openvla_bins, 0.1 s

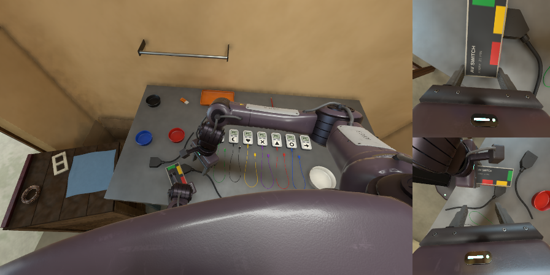R -28 113 692, -21 61 77, -57 -71 41, 64. L -111 252 800, -12 28 95, 91 -36 21, 72. Base. Head -12 60. Camera 839, 0 -50 -87

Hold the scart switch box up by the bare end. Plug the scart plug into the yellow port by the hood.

128 128 128 128 128 128 148 128 128 128 128 128 128 213 128 128 128 128 128
